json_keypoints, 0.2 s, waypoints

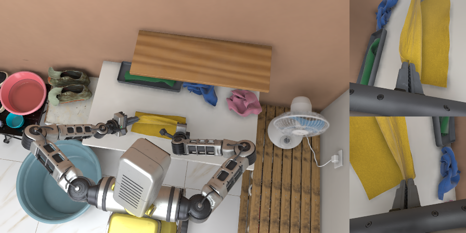R 445 -94 833, 67 6 -74, 74 -5 67, 3. L 447 139 835, 56 -62 -55, -67 5 -74, 2. Base. Camera -19 -168 2320, 32 7 -94, 16 -99 -2
{"right": {"points": [364.3, -101.1, 921.8, 436.1, -93.4, 825.3, 452.9, -94.5, 840.4]}, "left": {"points": [380.1, 212.8, 901.3, 439.8, 139.2, 827.0, 454.6, 138.1, 843.1]}, "base": [0.0, 0.0, 0.000]}

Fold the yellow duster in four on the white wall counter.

{"right": {"points": [354.7, -100.4, 907.7, 427.2, -94.4, 811.5, 445.0, -95.5, 827.9]}, "left": {"points": [369.1, 213.7, 884.1, 430.4, 140.5, 810.3, 446.0, 139.4, 828.3]}, "base": [0.0, -0.1, 0.000]}
